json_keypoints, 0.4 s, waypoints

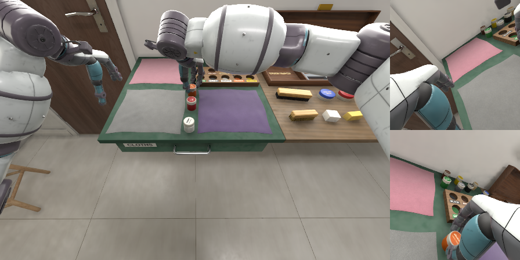R 784 24 848, 0 0 -100, 87 -49 0, 30, tips 21 29 153, 30 79 154, 6 80 154. L 698 321 896, 0 0 -100, -100 0 0, 119, tips 21 13 152, 30 -130 154, 6 -130 154. Base. Camera 254 1 1216, 62 1 -79, 2 -100 0
{"right": {"points": [784.1, 24.0, 968.2, 762.1, 36.7, 848.3, 805.6, 12.2, 848.1], "thumb": [21.4, 29.4, 152.8], "index": [30.2, 79.5, 154.5], "middle": [5.7, 79.8, 154.1]}, "left": {"points": [698.0, 321.0, 1015.6, 628.4, 321.0, 895.6, 767.4, 321.0, 895.6], "thumb": [21.3, 13.5, 151.9], "index": [30.0, -129.6, 153.6], "middle": [5.8, -130.1, 154.5]}, "base": [0.0, 0.0, 0.000]}

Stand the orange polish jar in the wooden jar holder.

{"right": {"points": [784.2, 24.1, 977.2, 768.5, 33.2, 857.2, 799.3, 15.8, 857.1], "thumb": [22.4, 40.4, 150.8], "index": [29.9, 72.3, 152.6], "middle": [5.8, 77.1, 153.2]}, "left": {"points": [697.9, 321.0, 1015.5, 628.3, 321.0, 895.6, 767.3, 321.0, 895.5]}}
